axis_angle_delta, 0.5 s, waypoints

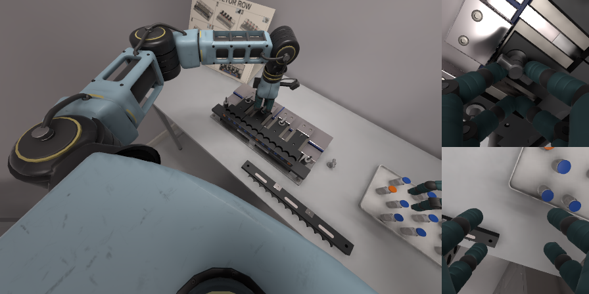R 381 -369 195, 0 0 -100, 20 -98 0, 56, tips 19 -36 131, 19 36 131, -19 36 131, -19 -36 131. L 518 101 108, 0 0 -100, -92 -40 0, 13, tips 19 15 130, 19 -14 130, -19 -5 130, -19 6 130. Base. Camera 107 31 550, 37 23 -90, 52 -86 0

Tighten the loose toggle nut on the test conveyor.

right position: 0.0 0.0 0.0; rotation: -0.61 0.79 -0.04 0.1; gripper: 5.6; thumb: 0.0 0.0 0.0; index: 0.0 0.1 0.0; middle: 0.0 0.0 0.0; ring: 0.0 -0.1 0.0
left position: 0.6 0.1 0.0; rotation: 0.01 0.01 -1.00 20.3; gripper: 0.0; thumb: -0.1 -1.5 -0.6; index: 0.0 2.3 -1.1; middle: 0.0 2.2 -1.3; ring: 0.0 -2.2 -1.3
base: 0.0 0.0 0.0
